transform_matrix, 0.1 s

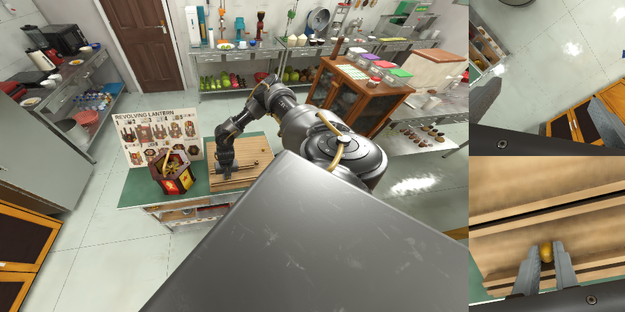R 414 -365 25, 0 0 -100, -64 -77 0, 17. L 483 409 498, 0 0 -100, 0 100 0, 110. Base. Head -49 51. Camera 100 -58 748, 41 -48 -78, -76 -65 0
right matrix: 0.771 -0.637 0.000 0.414 -0.637 -0.771 0.002 -0.365 -0.001 -0.001 -1.000 0.025; gripper: 0.017
left matrix: -1.000 0.000 0.000 0.483 0.000 1.000 0.000 0.409 0.000 0.000 -1.000 0.498; gripper: 0.110
base: 0.000 0.000 0.000
head: -0.863 0.892

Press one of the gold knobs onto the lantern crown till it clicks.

right matrix: 0.770 -0.638 0.000 0.414 -0.638 -0.770 0.001 -0.366 -0.001 -0.001 -1.000 0.025; gripper: 0.000
